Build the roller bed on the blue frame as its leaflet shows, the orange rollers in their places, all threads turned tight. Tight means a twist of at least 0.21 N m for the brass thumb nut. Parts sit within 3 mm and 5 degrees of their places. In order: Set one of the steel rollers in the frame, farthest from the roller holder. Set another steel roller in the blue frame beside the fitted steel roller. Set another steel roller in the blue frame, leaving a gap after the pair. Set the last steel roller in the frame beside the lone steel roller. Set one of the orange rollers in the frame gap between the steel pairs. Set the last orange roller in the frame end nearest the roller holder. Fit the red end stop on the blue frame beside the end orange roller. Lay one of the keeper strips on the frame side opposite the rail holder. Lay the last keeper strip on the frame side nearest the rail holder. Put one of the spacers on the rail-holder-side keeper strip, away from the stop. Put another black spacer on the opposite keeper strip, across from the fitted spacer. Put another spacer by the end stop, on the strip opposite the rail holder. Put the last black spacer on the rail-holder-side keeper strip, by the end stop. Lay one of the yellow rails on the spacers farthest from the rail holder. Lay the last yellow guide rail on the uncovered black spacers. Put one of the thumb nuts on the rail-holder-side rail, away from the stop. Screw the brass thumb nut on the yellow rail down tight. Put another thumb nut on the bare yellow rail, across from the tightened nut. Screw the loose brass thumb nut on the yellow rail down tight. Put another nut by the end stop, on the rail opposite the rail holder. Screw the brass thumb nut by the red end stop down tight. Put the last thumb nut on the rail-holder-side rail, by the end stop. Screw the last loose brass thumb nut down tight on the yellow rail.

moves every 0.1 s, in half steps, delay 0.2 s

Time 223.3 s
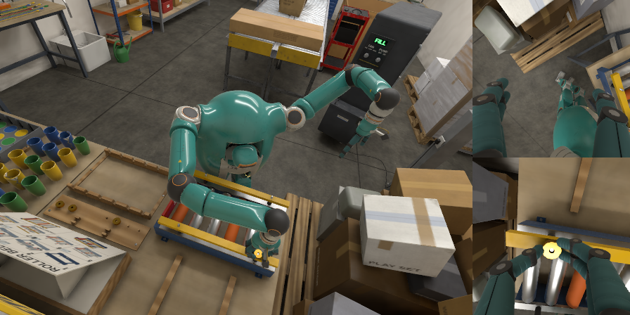C547 R543698316500600500405500531019t500481645i512516645m488518646e476650347 L639649410500600500422500437126t500575645i512426647m488426647e644607483

R501498501500622497500
R501498501500622497500t500515494i500491497m500487495
R501498501499622499500t500517493i500490496m500485495
R501498501499620499500t500519492i500488496m500484494
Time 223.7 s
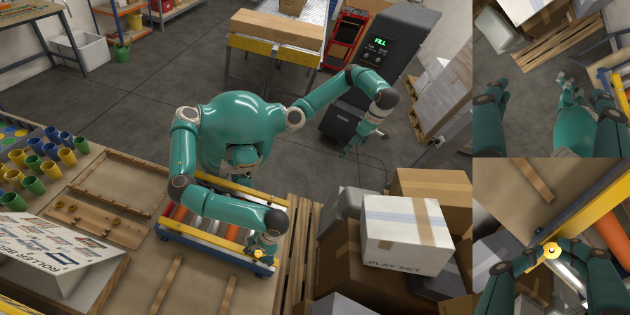C547 R542698316500600500465500594020t500481645i512516645m488518646e476650347 L639649410500600500422500437126t500575645i512426647m488426647e644607483

R504498501499620499500i500488495
R504498501499622499500t500518492
R503498500499622499500e504510501
R503498500499622499500t500514494i500492497m500488496
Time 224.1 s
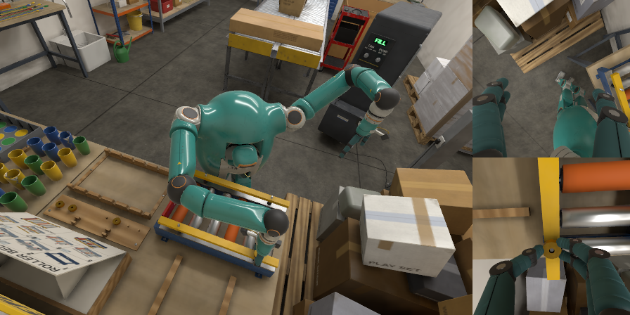C547 R542698316500600500550501586019t500481645i512516645m488518646e476651347 L639649410500600500422500437126t500575645i512426647m488426647e644607483

R504498499499622499500t500505498i500497499m500496499
R504496499499606499500t500499500i500501500m500501500
R501498499499522499500t500498500i500503500m500502500
R501498499500434500500t500498500i500504500m500504500
